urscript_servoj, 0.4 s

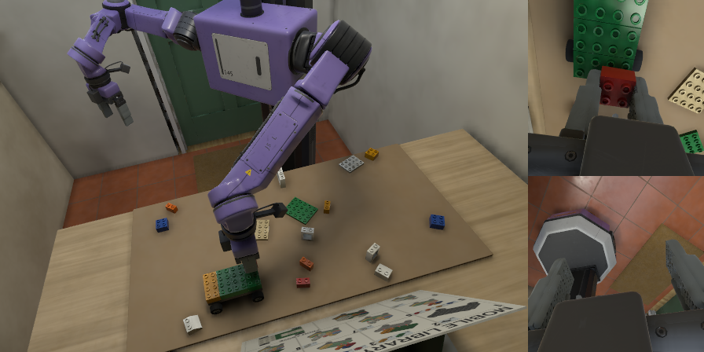R joints 146 80 40 125 -44 -109 76, 400 -330 179, 0 0 -100, 0 -100 0, 94. L joints 126 29 23 80 -24 -68 -8, 580 307 98, -1 1 -100, -70 -71 0, 30. Torso joints 701. Base. Camera 845 597 754, -55 -44 -71, -54 83 -10
servoj([2.5492, 1.3904, 0.7055, 2.1785, -0.7734, -1.9100, 1.3307]) # right
rq_move(0) # right
servoj([2.2067, 0.4985, 0.3934, 1.4028, -0.4218, -1.1865, -0.1438]) # left
rq_move(172) # left
set_torso([0.701])
set_base([0.000, 0.000, 0.0000])

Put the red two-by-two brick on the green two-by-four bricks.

servoj([2.5487, 1.3909, 0.7053, 2.1778, -0.7735, -1.9096, 1.3296]) # right
servoj([2.2071, 0.4912, 0.3896, 1.4024, -0.4184, -1.1725, -0.1210]) # left
rq_move(255) # left
